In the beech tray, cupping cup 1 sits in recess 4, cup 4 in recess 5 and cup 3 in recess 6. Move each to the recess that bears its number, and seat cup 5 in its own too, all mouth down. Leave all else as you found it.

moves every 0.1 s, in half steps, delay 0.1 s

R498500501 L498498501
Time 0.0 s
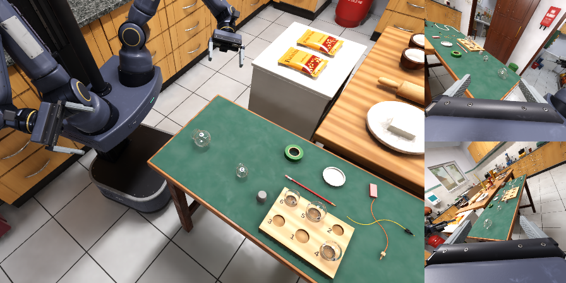C554 R411641361598518491484542411110e352571417 L508655452497522403404471496110e460583520

hold
hold
hold
L499500498
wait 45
B500499501
B498496505
B496490512
B493482519
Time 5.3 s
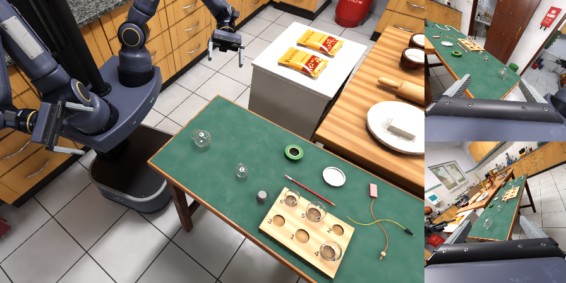C554 R411641360598518492485542410110e352571416 L508655452498522403404471496110e459583520

B491476526
B488470533
B486464541
B485459546
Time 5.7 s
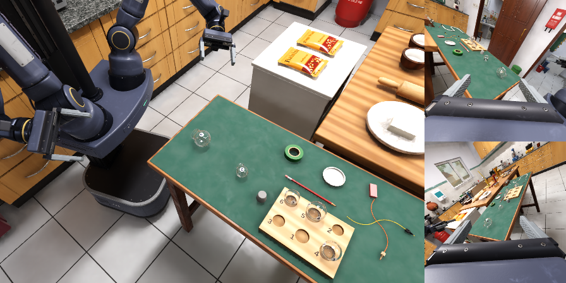C554 R411641355598518500492542409110e348571407 L499655454506522403405471488110e447583518

B483453552
R499500496 B482449556
B481444562
B480441566
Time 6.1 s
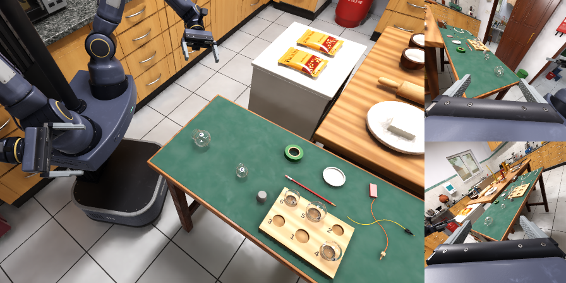C554 R412641344597518515507542409110e342571386 L484655456521522405408471473110e423583511

B478437569
B477435572
B477432575
B476429578
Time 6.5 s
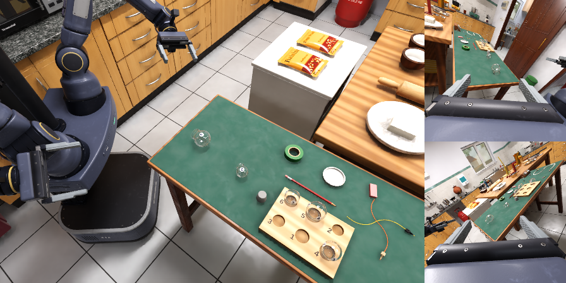C554 R417641330592518535525542413110e339571358 L464655455540522411416471454110e394583497

B476429577
B476429578
B477429579
L500498498 B477431576
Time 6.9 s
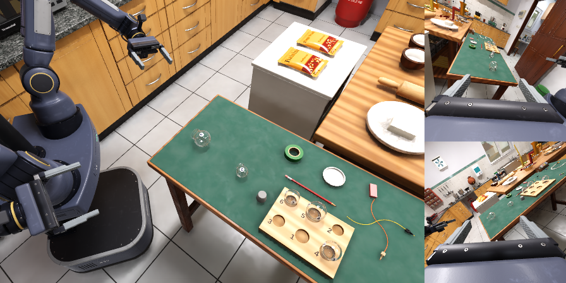C554 R425641316581517555545542421110e343571326 L442654448560522423428471436110e364583473

B477432575
B477434573
B478436571
B480440566
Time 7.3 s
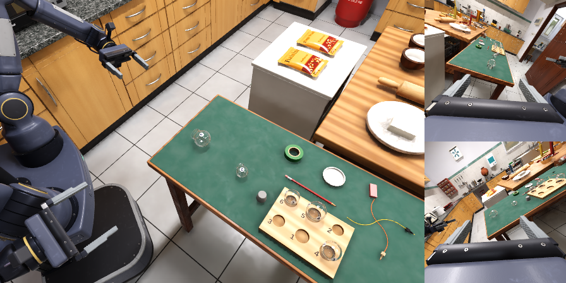C554 R435641305568517572561542433110e354571296 L423654438575522438444471422110e342583445

B480442563
R501500498 B481448557
B483452553
B485459546
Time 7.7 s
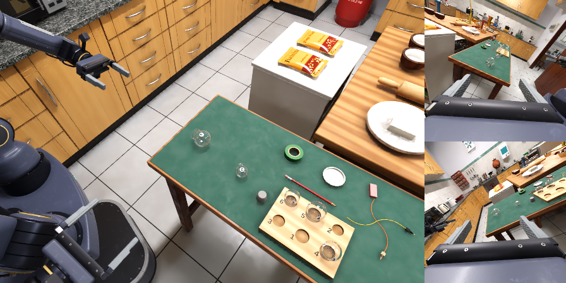C554 R446641298554517583572542444110e367571274 L410654426585522452459471414110e328583418

B486463541
B489470534
B491475528
B493482520
